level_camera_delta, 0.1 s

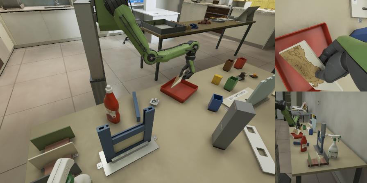R 330 515 818, -58 81 -3, 78 55 -30, 2, tips 15 38 124, 24 56 126, 5 54 125, -10 43 56. Base. Camera 1517, 1 63 78, 100 -1 0

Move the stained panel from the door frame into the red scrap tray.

R499518499499511515498t500511496i499497499m500493497r500500500 B500500500
